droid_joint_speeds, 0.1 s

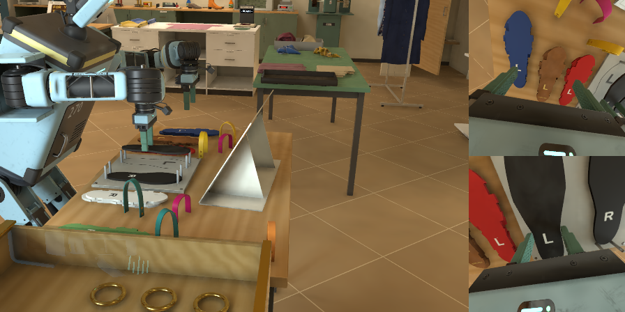R joints 120 -1 -102 112 -92 78 -67, 306 69 75, 1 -1 -100, 1 -100 1, 54. L joints 83 69 -45 124 88 -107 51, 402 345 161, 0 -1 -100, 1 -100 1, 110. Torso joints 407. Base. Camera 792 -1459 636, -11 93 -35, 99 12 2

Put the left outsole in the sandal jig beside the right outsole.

[-0.14, -0.03, -0.16, -0.04, -0.18, -0.10, 0.02, 0.59, 0.00, 0.00, 0.00, 0.00, 0.00, 0.00, 0.00, 0.00, 0.000, 0.000, 0.000, 0.00]
